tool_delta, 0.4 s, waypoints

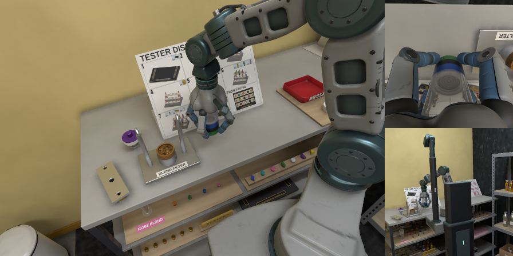R 6 477 494, 0 100 0, -92 0 39, 51, tips 0 -35 157, 35 0 157, 0 34 157, -35 0 156. Base. Camera 553, -7 69 72, 99 11 0

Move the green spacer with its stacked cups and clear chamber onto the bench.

R499499554500500500485t500509497i484500495m500484495r515500494 B500500500
